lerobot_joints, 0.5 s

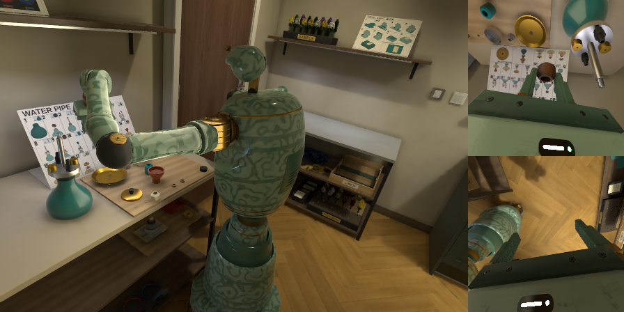R joints 92 14 87 122 53 122 3, 191 -568 175, 0 0 -100, 0 -100 0, 110. L joints 92 79 -60 110 120 -102 -132, 506 406 312, 46 -11 -88, 23 97 -1, 35. Torso joints 277. Base. Camera -384 918 716, 44 -78 -44, -83 -54 13
{"right_j1.pos": 91.5, "right_j2.pos": 14.4, "right_j3.pos": 87.3, "right_j4.pos": 121.6, "right_j5.pos": 52.5, "right_j6.pos": 121.9, "right_j7.pos": 2.6, "right_grip.pos": 100, "left_j1.pos": 92.1, "left_j2.pos": 79.2, "left_j3.pos": -60.2, "left_j4.pos": 109.7, "left_j5.pos": 119.7, "left_j6.pos": -101.6, "left_j7.pos": -131.5, "left_grip.pos": 31, "t1.pos": 277.0, "forward.pos": 0.0, "left.pos": 0.0, "turn_left.pos": 0.0}

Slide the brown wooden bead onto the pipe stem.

{"right_j1.pos": 91.5, "right_j2.pos": 14.4, "right_j3.pos": 87.3, "right_j4.pos": 121.6, "right_j5.pos": 52.5, "right_j6.pos": 121.9, "right_j7.pos": 2.6, "right_grip.pos": 100, "left_j1.pos": 96.7, "left_j2.pos": 78.2, "left_j3.pos": -56.7, "left_j4.pos": 92.9, "left_j5.pos": 123.1, "left_j6.pos": -112.6, "left_j7.pos": -134.0, "left_grip.pos": 22, "t1.pos": 277.0, "forward.pos": 0.1, "left.pos": -0.2, "turn_left.pos": 0.0}
